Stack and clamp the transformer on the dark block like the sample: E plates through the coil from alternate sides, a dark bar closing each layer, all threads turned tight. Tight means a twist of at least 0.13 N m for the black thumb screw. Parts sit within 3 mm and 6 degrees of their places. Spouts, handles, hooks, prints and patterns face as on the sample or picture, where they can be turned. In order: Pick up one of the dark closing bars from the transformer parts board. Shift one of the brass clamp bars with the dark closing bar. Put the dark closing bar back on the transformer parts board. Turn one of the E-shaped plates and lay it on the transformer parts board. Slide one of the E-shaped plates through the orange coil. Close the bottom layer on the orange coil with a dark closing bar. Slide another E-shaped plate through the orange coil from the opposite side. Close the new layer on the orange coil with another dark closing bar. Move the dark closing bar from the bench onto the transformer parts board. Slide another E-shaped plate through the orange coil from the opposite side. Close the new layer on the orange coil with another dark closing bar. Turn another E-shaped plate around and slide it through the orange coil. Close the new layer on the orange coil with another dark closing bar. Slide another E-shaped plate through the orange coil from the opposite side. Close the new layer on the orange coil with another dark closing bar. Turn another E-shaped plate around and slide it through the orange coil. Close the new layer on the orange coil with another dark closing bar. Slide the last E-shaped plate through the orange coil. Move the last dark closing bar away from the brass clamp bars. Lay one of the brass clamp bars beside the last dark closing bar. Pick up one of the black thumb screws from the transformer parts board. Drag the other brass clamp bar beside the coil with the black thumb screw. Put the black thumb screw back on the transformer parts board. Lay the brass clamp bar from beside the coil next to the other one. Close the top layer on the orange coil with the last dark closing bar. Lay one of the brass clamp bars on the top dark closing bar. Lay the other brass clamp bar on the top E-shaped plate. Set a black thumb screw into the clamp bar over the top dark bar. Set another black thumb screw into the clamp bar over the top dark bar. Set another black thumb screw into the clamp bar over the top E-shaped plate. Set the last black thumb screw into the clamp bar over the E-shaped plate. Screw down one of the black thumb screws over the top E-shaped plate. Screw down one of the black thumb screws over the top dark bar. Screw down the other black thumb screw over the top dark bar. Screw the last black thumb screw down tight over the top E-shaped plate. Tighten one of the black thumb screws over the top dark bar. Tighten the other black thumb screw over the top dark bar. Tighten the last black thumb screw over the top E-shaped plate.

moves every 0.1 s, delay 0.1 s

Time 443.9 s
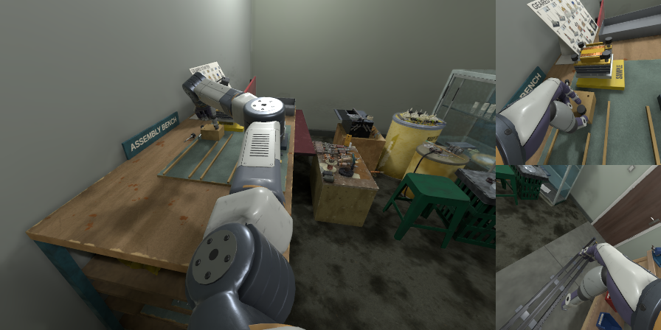C531 R642569246500600500599500512096t515488623i521606624m504606625r487607622l472604602e595546166 L465575462528595516538504408016t515475624i515431626m506457572r490460565l478461559e509541368 E583531

L500492500
L501490500i500505500
L502492501500501501500t500496499i500505499r500500499
L510492504499504504500t500501500i500501500r500501500
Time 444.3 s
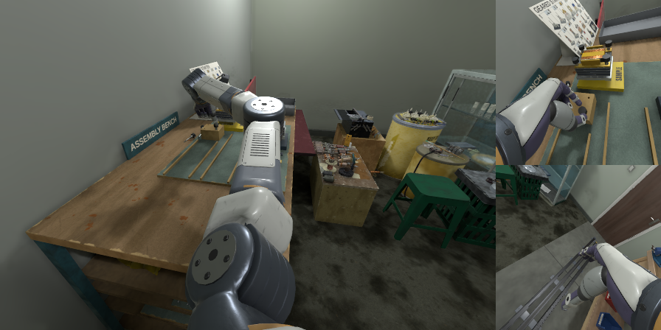C531 R642569246500600500599500512096t515488623i521606624m504606625r487607622l472604602e595546166 L465572462528595516538504408008t515470624i516436626m506457574r490460566l479460559e509540368 E583531

L521489507497509509500t500496499i500505499r500500499
L534486511496514514500t500502500i500499500r500500501e505496497
L544485513496517518500t500500501
L552486516498520520500t500501501
